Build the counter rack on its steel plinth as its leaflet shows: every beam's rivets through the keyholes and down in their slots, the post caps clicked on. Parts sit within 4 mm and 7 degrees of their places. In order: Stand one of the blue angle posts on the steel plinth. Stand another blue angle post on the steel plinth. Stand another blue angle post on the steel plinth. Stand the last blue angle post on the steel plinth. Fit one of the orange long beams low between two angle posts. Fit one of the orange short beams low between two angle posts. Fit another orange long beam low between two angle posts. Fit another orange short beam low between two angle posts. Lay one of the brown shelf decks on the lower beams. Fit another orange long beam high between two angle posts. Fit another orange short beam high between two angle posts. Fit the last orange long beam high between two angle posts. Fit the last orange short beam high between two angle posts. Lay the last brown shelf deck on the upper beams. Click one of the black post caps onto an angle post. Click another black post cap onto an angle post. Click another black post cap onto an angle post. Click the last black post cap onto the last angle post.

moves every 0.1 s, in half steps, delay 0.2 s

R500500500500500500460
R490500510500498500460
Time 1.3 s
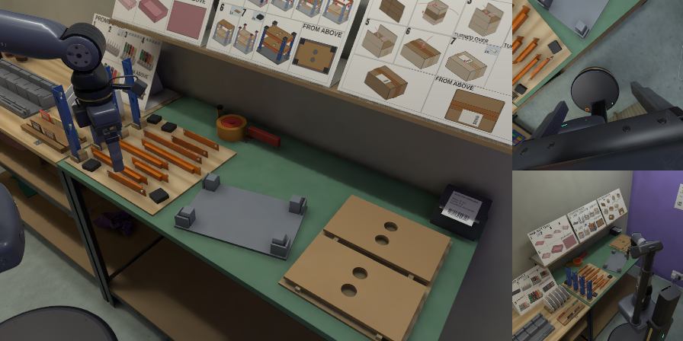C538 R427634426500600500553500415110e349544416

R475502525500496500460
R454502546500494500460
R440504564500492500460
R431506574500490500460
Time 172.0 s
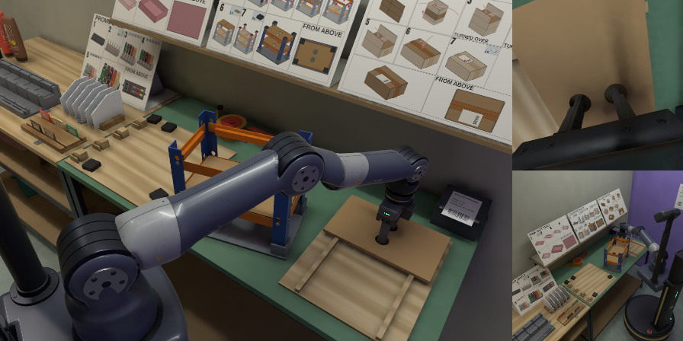C538 R591706436500600500560501580046e520618400

R498498498500500500460
R498498498500500500460
R500498500500500500460
R500498500500500498463
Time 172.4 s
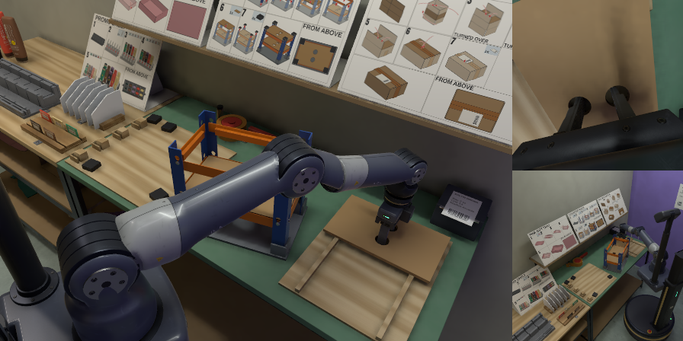C538 R591707436500600500560501580042e520619400

hold
R498498498500500500500
hold
hold
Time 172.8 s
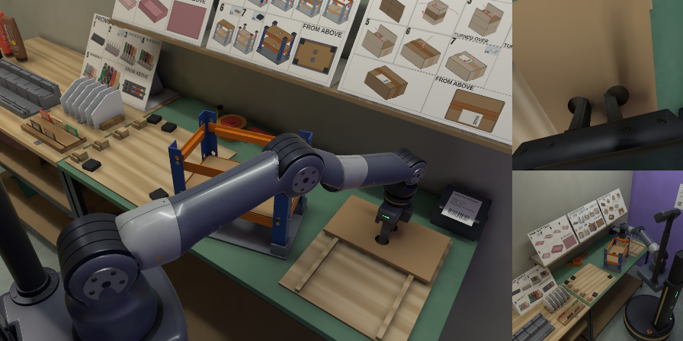C538 R591707436500600500560500580023e520618400

R498474498
R496448498
R488418496
R480400493
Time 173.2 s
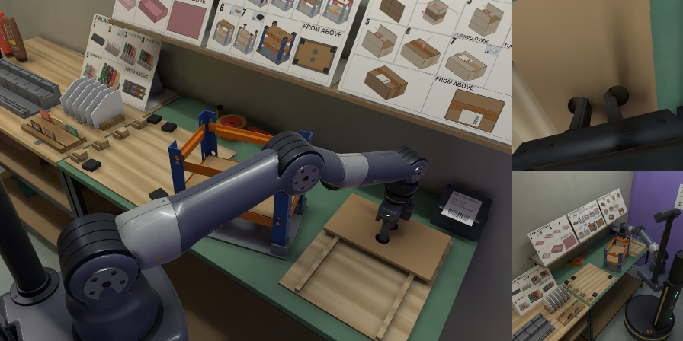C538 R591702436500600500560500580023e520615400

R472392493
R464394491
R460398489
R460396489
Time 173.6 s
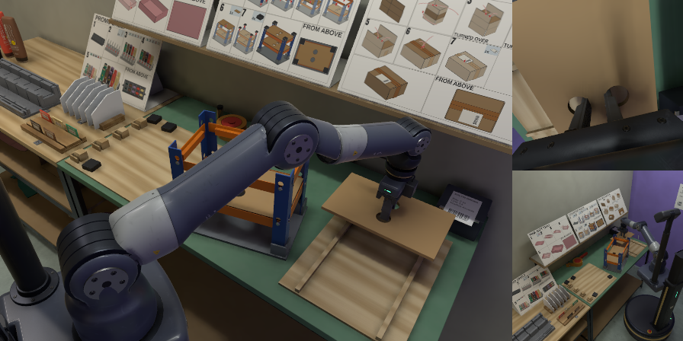C538 R586680435500600500560500580023e514596398

R458398489
R456398490
R452400490500498500500
R446408492
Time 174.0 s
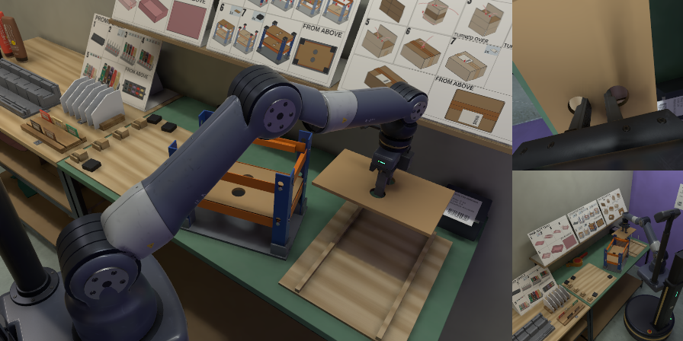C538 R577658433500600500560500580023e504579394

R442422496500496502500
R442440500500496502500
R452464504500496500500
R462484505
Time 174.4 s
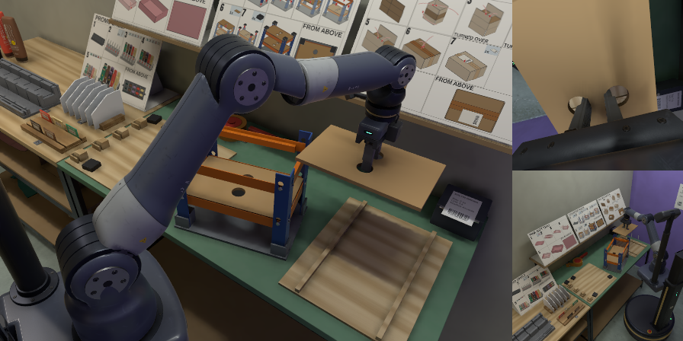C538 R565641432500600500558500581023e493567390

R456494508500496500500
R437496516500494502500
R417496523500492500500
R405498531500490500500
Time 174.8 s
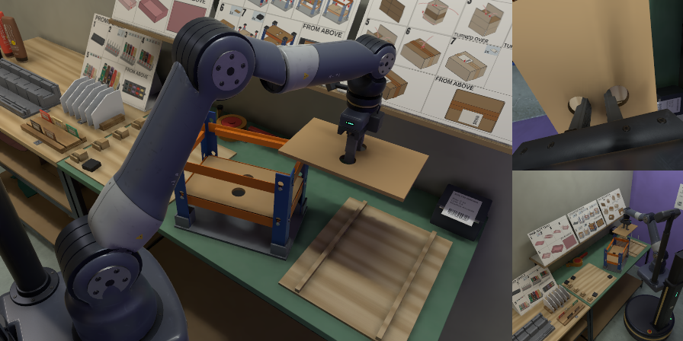C538 R555640435500600500555500583023e486561389

R397498534500488500500
R399498536500488502500
R401496537500490502500
R401496537500490500500
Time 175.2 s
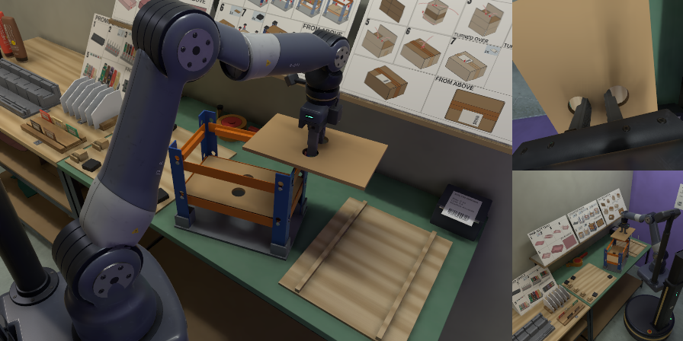C538 R533640442500600499548501588023e473555389

R399498536500488500500
R401498537502488502500
R407498535502490502500
R419498529500492502500
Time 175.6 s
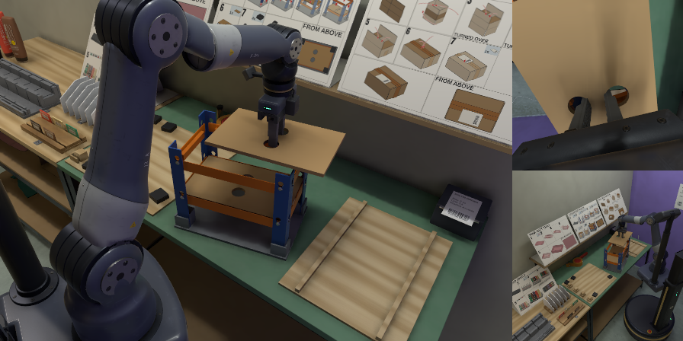C538 R511640451500600499541501591023e463551388

R439498522500494500500
R462496513500496500500
R482496505
hold
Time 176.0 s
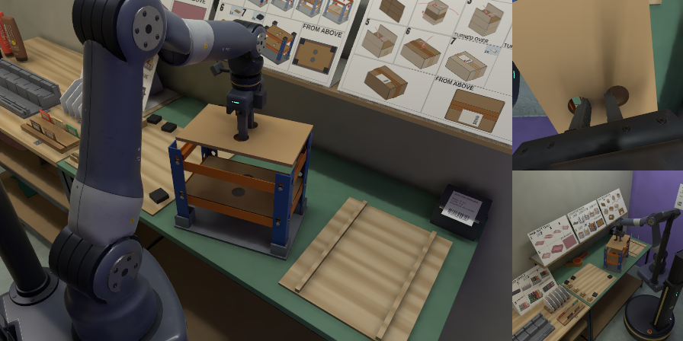C538 R497640456500600499536501593023e458550389

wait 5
R500496496
hold
hold
hold
R500512498
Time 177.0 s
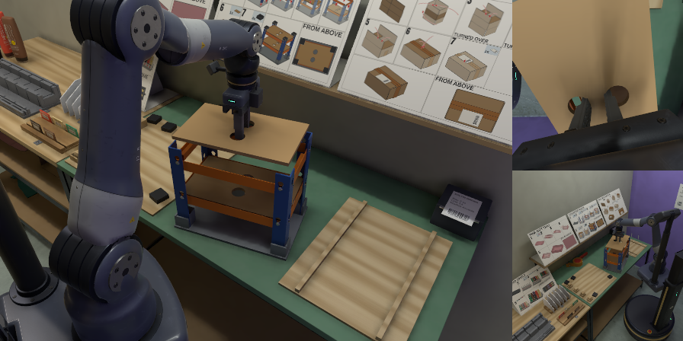C538 R497640457500600499536501593023e457550389

R500530498
R500542498
R500544498502500500500
R500540498
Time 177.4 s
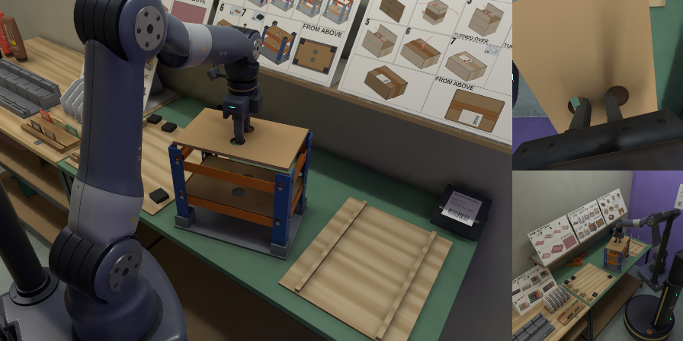C538 R497646457500600499536501593023e459551391

R500530498
R500524498
R500520498
R500510498
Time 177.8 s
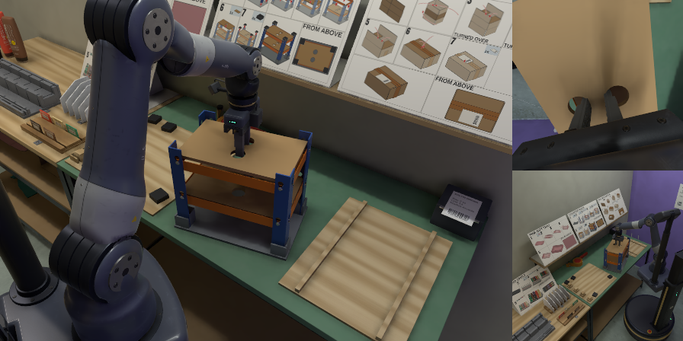C538 R497654457500600500536500593023e460553394

hold
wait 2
R500500496500500500518
hold
hold
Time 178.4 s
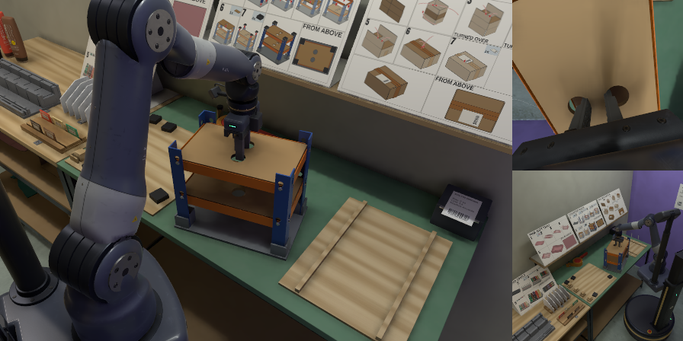C538 R497656457500600500536500593023e461553394

hold
hold
hold
R498474498
R496448500
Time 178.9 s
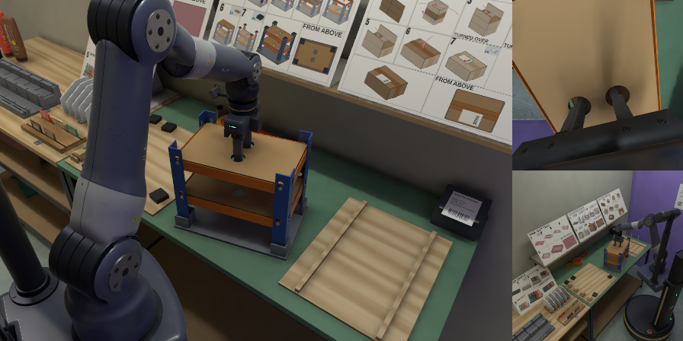C538 R497656457500600500536500593041e461553394

R484436505
R466440513500500500512
R439454526
R419476533
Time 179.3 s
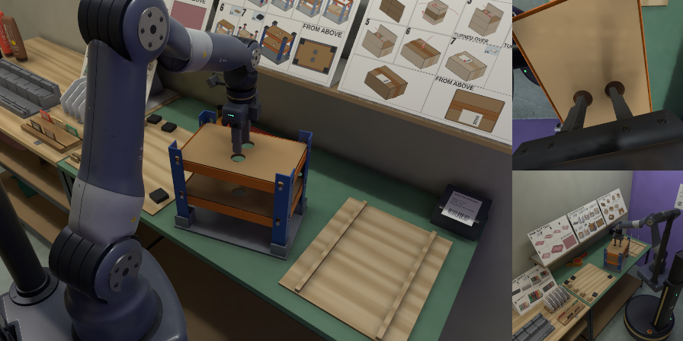C538 R494645458500600500536500593041e457550390

R409498539
R405512541
R407526541500502502500
R407534541
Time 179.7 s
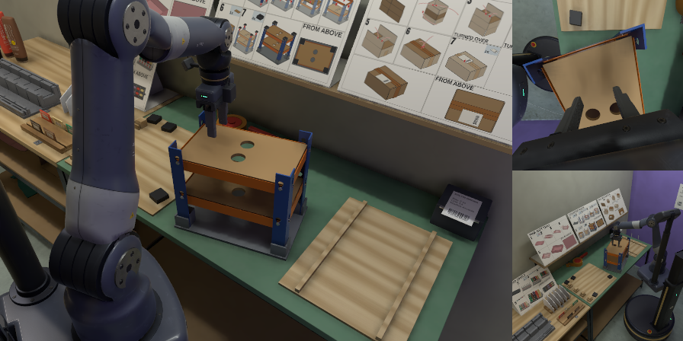C538 R477642466501600499536500593053e451550393

R409542539502502500500
R411546537502504500500
R413548535
R415550537500502502500
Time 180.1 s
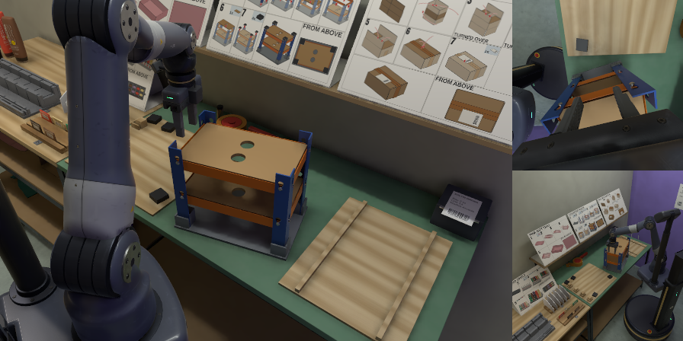C538 R456650475501600500538500593053e445554401

R415550537500502502500
R415552537502504500500
R415552535502504500500
R415552537
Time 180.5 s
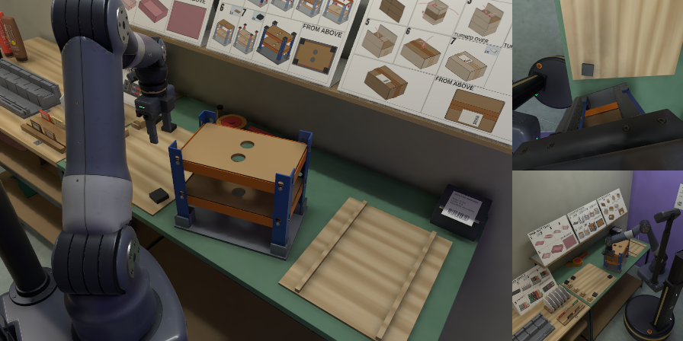C538 R437661484500600499540501592053e438560412

R415550537500502502500
R415550537500504502500
R413552535
R413552535502502500500
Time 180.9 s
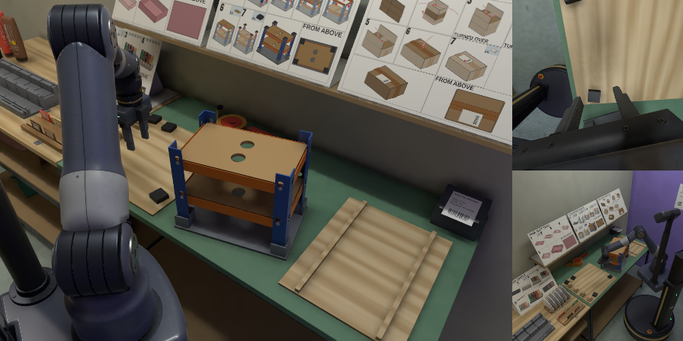C538 R419673492500600499542501591053e429570423

R415550535502504500500
R417550537
R417550537502502502500
R417550537502502502500
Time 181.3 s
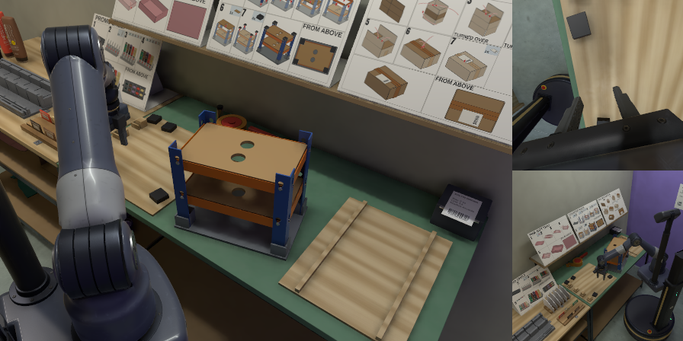C538 R399684500501600499544500590053e418584432

R421548533502502500500
R429542530502502500500
R449530520
R468520513500502502500
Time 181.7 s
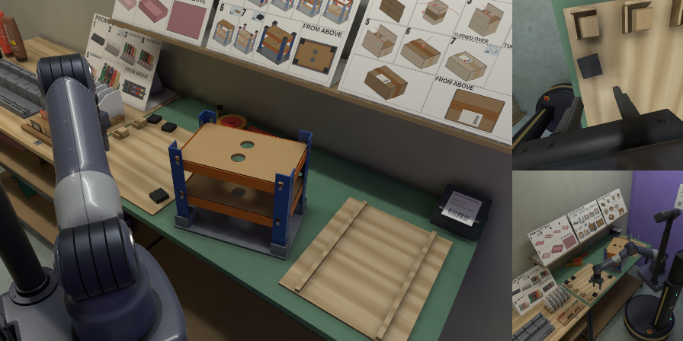C538 R382696509501600500546500589053e408601438

R484508505
hold
hold
hold
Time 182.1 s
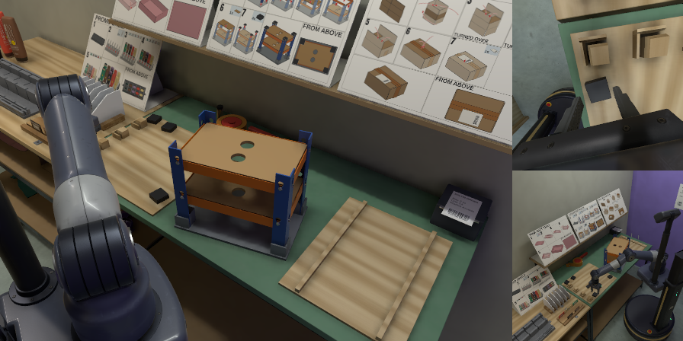C538 R375699511500600500547500588053e406607439

R502498500
hold
R502508500
R502526500500500498500
R502536500
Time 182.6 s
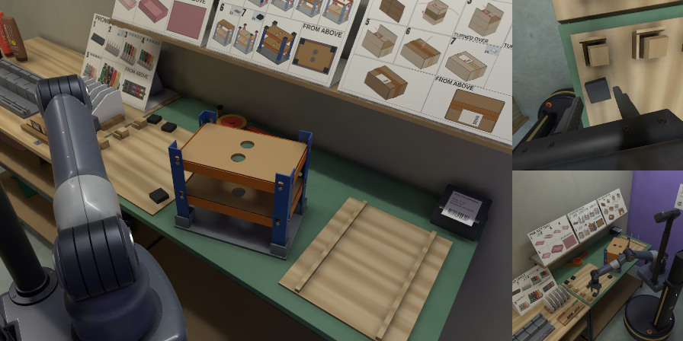C538 R375699512500600500547500588053e406608439

R502534498
R502522498
hold
hold
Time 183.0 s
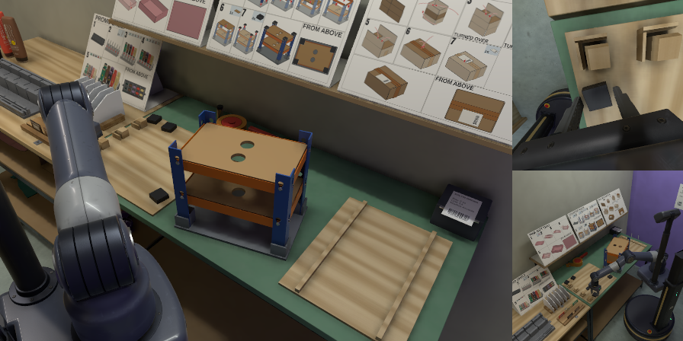C538 R376707512501600500547500588053e405613441

R500496498500500500460
R500498498500500500460
R502498498500500500460
R502498498500500500460
